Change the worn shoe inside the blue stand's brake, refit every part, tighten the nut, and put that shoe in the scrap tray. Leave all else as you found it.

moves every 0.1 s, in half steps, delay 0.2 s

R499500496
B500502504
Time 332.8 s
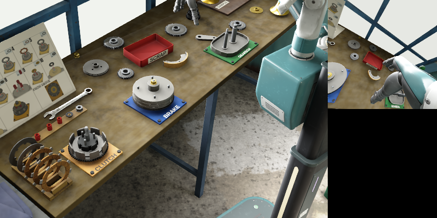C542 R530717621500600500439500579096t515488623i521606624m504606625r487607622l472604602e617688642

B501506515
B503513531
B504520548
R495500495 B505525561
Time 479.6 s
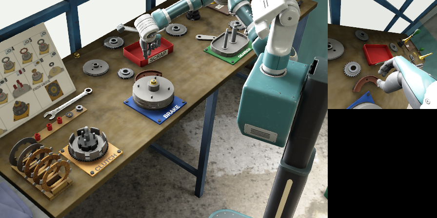C542 R492768629500600500496500600017t515531624i524563625m506563625r490540566l479539559e568693630

R497564516500460500500t500499500e526546525
R499556504
R501534496
hold
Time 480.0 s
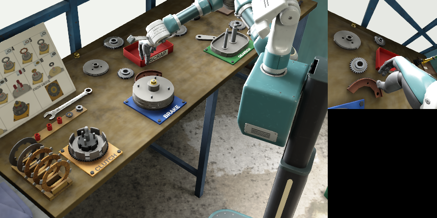C542 R492780634501600500465500594020t515529624i524564625m506564625r490540566l478540559e574701636

hold
hold
hold
R502512500500496500500
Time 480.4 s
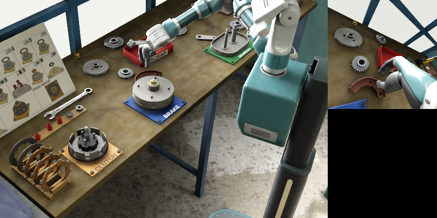C542 R492782633500600500465500594020t515529624i524564625m506564625r490540566l478540559e574702636

R502524500500490500500
R504536501e506532509
R502538498500496500500e502540509
R502538498e499536506
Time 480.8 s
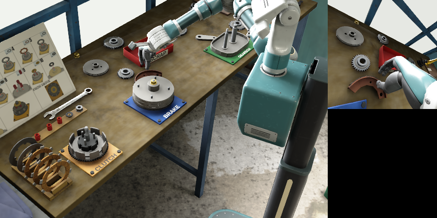C542 R492786634500600500461500592020t515529624i524564625m506564625r490540566l478540559e574705637

R500532498
R500520498
hold
R502508498500500500500
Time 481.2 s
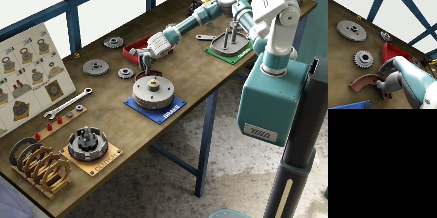C542 R492791634500600500461500592020t514529624i524564625m506564625r490540566l478540559e574710637

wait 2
R502504498
R502500498t501502500i500497500m500497500
Rt501504500i500495500m500495500
Rt501505500i500495500m500495500
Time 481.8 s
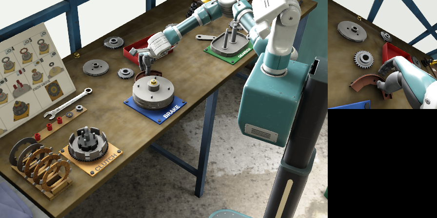C542 R492791634500600499461501592020t514529624i524564625m506564625r490540566l478540559e574710637

R502500498t501505500i500495500m500495500
Rt500505500i500495500m500495500
Rt500505500i500494500m500495500
Rt500505500i500494500m500495500
